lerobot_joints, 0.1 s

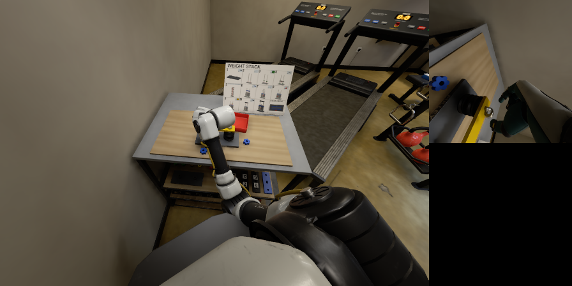R joints 19 -1 117 3 -81 -63, 546 -250 1042, 52 -47 -71, 67 74 0, 25, tips 15 19 125, 15 75 126, 6 44 74, -10 40 66, -21 39 59. Torso joints 408. Base. Head -28 49. Camera 64 -40 1506, 57 -31 -76, -47 -88 0
{"j1.pos": 19.5, "j2.pos": -0.7, "j3.pos": 117.5, "j4.pos": 3.4, "j5.pos": -81.2, "j6.pos": -62.9, "grip.pos": 27, "thumb_x.pos": 15.2, "thumb_y.pos": 18.8, "thumb_z.pos": 124.8, "index_x.pos": 15.4, "index_y.pos": 74.7, "index_z.pos": 125.8, "middle_x.pos": 6.0, "middle_y.pos": 43.9, "middle_z.pos": 73.8, "ring_x.pos": -10.3, "ring_y.pos": 40.4, "ring_z.pos": 65.7, "little_x.pos": -20.9, "little_y.pos": 39.2, "little_z.pos": 59.4, "t1.pos": 407.7, "forward.pos": 0.0, "left.pos": 0.0, "turn_left.pos": 0.0, "pan.pos": -28.3, "tilt.pos": 49.3}

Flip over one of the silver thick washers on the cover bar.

{"j1.pos": 19.1, "j2.pos": 0.9, "j3.pos": 115.6, "j4.pos": 4.8, "j5.pos": -78.8, "j6.pos": -62.2, "grip.pos": 27, "thumb_x.pos": 15.4, "thumb_y.pos": 18.8, "thumb_z.pos": 124.9, "index_x.pos": 15.3, "index_y.pos": 74.6, "index_z.pos": 125.8, "middle_x.pos": 6.0, "middle_y.pos": 44.0, "middle_z.pos": 73.8, "ring_x.pos": -10.4, "ring_y.pos": 40.4, "ring_z.pos": 65.6, "little_x.pos": -20.3, "little_y.pos": 39.2, "little_z.pos": 59.6, "t1.pos": 407.7, "forward.pos": 0.0, "left.pos": 0.2, "turn_left.pos": 0.0, "pan.pos": -28.3, "tilt.pos": 49.3}
